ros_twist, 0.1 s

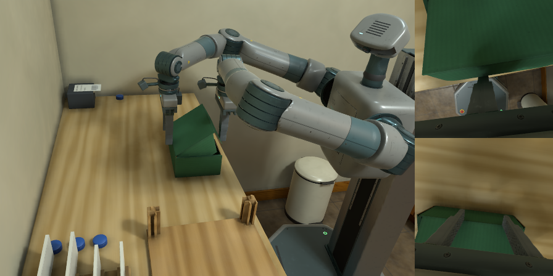R 699 -67 90, 1 -2 -100, 13 -99 3, 84. L 507 -38 100, 0 0 -100, 12 -99 0, 0. Base. Camera 662 1001 711, -8 -86 -51, -100 6 7

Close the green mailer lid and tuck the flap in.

right_twist: {linear: {x: 0.000, y: 0.000, z: 0.000}, angular: {x: 0.00, y: 0.00, z: 0.00}}
right_gripper: {position: 0.084}
left_twist: {linear: {x: 0.112, y: 0.015, z: -0.021}, angular: {x: 0.01, y: -0.39, z: 0.00}}
left_gripper: {position: 0.000}
cmd_vel: {linear: {x: 0.000, y: 0.000}, angular: {z: 0.00}}
